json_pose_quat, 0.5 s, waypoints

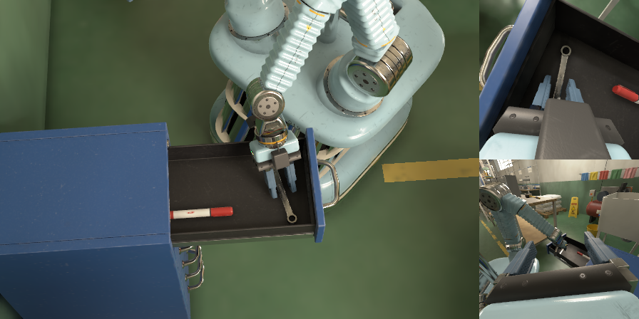R 374 -175 364, 4 99 -12, 99 -2 15, 94. L 413 214 17, 26 45 -86, 87 -50 0, 33. Camera 1018 648 1584, -34 -31 -89, -66 75 -1
{"right": {"position": [0.374, -0.175, 0.364], "rotation": [0.421, -0.497, -0.559, -0.513], "gripper": 0.094}, "left": {"position": [0.413, 0.214, 0.017], "rotation": [0.136, -0.835, -0.481, -0.232], "gripper": 0.033}}

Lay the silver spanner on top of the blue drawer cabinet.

{"right": {"rotation": [0.421, -0.497, -0.559, -0.512]}, "left": {"position": [0.413, 0.215, 0.021], "rotation": [0.133, -0.835, -0.481, -0.231], "gripper": 0.000}}
